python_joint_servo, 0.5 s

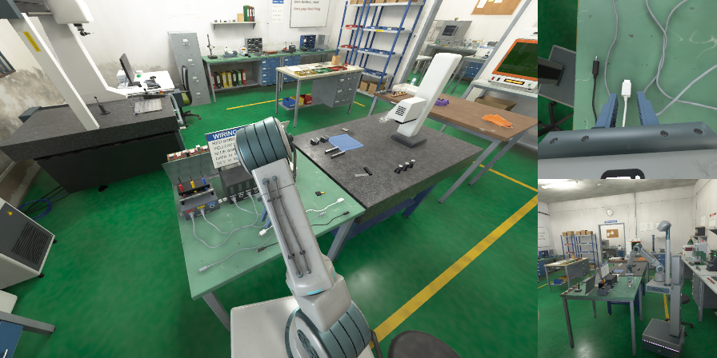R joints -24 40 -32 117 52 55 -158, 471 68 74, -17 36 -92, 91 41 -1, 28. Torso joints 581. Base. Head -10 42. Camera 6 135 749, 73 -13 -67, -17 -98 0
arm.servo_j([-0.419, 0.695, -0.555, 2.034, 0.901, 0.962, -2.762])
arm.gripper.move(0.028)
torso.move(0.581)
base.move(0.000, 0.000, 0.000)
head.move(-0.174, 0.733)

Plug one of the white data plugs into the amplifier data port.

arm.servo_j([-0.553, 0.724, -0.575, 2.139, 1.023, 0.702, -2.680])
